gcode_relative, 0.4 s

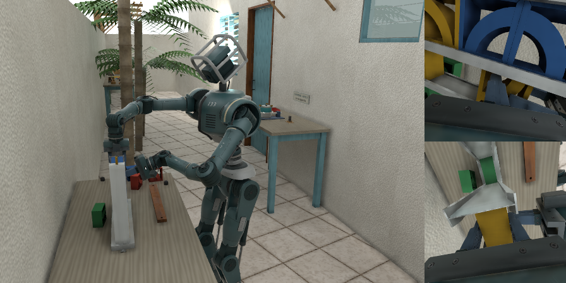R 565 -28 328, 0 1 -100, -98 22 0, 48. L 549 -5 284, 93 -21 -31, 30 -8 95, 0. Base. Camera 880 1500 865, -45 -85 -27, -89 47 0

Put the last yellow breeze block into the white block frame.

T1 G91 G1 X1.3 Y-1.3 Z-2.2 A0.0 B0.0 C0.0 S63.9
